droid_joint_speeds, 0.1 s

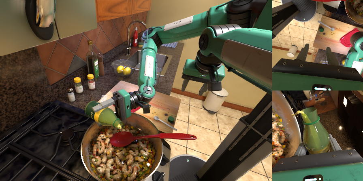R joints 49 53 -88 108 -47 -51 -151, 650 -228 200, 98 21 -7, 9 -8 99, 60. L joints 89 2 -96 113 -86 67 157, 313 -162 285, -23 -25 -94, 74 -67 0, 52. Torso joints 881. Camera 691 108 558, -38 -71 -59, -91 41 8

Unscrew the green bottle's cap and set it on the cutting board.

[0.00, 0.00, 0.00, 0.00, 0.00, 0.00, 0.00, 0.54, 0.00, 0.00, 0.00, 0.00, 0.00, 0.00, 0.00, 0.52, 0.000]
